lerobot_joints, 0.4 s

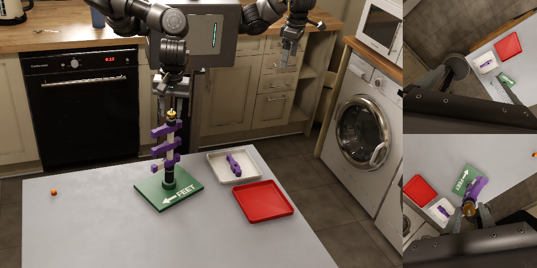R joints 126 16 -119 93 -71 33 -1, 549 -160 328, 0 0 -100, -27 -96 0, 38. L joints 153 37 -124 122 -72 45 -141, 401 279 428, 0 0 -100, 78 -63 0, 110. Torso joints 718. Camera 1638 -355 1050, -78 22 -58, 22 97 7
{"right_j1.pos": 125.6, "right_j2.pos": 16.1, "right_j3.pos": -118.8, "right_j4.pos": 92.5, "right_j5.pos": -70.8, "right_j6.pos": 33.1, "right_j7.pos": -0.8, "right_grip.pos": 35, "left_j1.pos": 153.4, "left_j2.pos": 36.9, "left_j3.pos": -124.3, "left_j4.pos": 122.3, "left_j5.pos": -71.7, "left_j6.pos": 45.0, "left_j7.pos": -141.3, "left_grip.pos": 100, "t1.pos": 718.4}

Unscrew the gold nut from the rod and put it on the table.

{"right_j1.pos": 125.2, "right_j2.pos": 16.4, "right_j3.pos": -117.7, "right_j4.pos": 92.4, "right_j5.pos": -72.1, "right_j6.pos": 32.6, "right_j7.pos": 49.6, "right_grip.pos": 35, "left_j1.pos": 153.5, "left_j2.pos": 36.9, "left_j3.pos": -124.3, "left_j4.pos": 122.2, "left_j5.pos": -71.7, "left_j6.pos": 45.1, "left_j7.pos": -141.4, "left_grip.pos": 100, "t1.pos": 717.8}
